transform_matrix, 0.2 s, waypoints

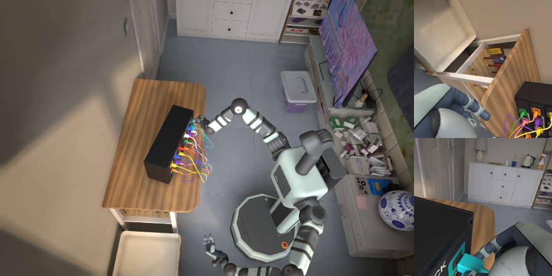R 442 -600 185, 54 -39 -75, -59 -81 0, 7, tips 13 25 104, 14 52 106, 6 38 53, -8 36 46. L 557 136 187, -1 -98 18, -49 16 85, 15, tips 12 -20 105, 13 -59 106, 6 -37 62, -8 -34 55. Base. Camera 734 459 1658, -19 -52 -83, -96 26 5
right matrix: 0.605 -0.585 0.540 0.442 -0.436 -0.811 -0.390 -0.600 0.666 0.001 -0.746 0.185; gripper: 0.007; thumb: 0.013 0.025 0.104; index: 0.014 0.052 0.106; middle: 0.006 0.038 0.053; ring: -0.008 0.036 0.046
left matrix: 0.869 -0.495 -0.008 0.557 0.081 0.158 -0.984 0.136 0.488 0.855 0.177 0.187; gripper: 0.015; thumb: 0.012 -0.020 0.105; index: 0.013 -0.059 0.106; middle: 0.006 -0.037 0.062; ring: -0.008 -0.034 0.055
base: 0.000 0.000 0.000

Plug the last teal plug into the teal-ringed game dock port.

right matrix: 0.606 -0.582 0.542 0.443 -0.430 -0.813 -0.392 -0.601 0.669 0.004 -0.744 0.185; gripper: 0.000; thumb: 0.017 0.042 0.099; index: 0.016 0.034 0.099; ring: -0.009 0.036 0.046
left matrix: 0.869 -0.495 -0.008 0.557 0.081 0.158 -0.984 0.136 0.489 0.854 0.177 0.187; middle: 0.006 -0.037 0.063; ring: -0.008 -0.034 0.056
